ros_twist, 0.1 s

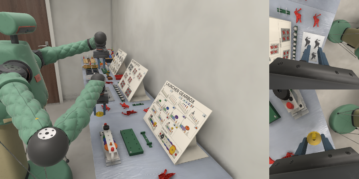R 514 -263 84, 0 0 -100, -98 18 0, 46. L 567 52 291, 0 0 -100, -100 -3 0, 25. Base. Camera 449 -1209 613, 27 89 -37, 96 -28 3

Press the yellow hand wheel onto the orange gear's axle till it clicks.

right_twist: {linear: {x: 0.022, y: -0.233, z: 0.050}, angular: {x: 0.00, y: 0.04, z: 0.33}}
right_gripper: {position: 0.036}
left_twist: {linear: {x: 0.000, y: 0.000, z: 0.000}, angular: {x: 0.00, y: 0.00, z: 0.00}}
left_gripper: {position: 0.025}
cmd_vel: {linear: {x: 0.000, y: 0.000}, angular: {z: 0.00}}
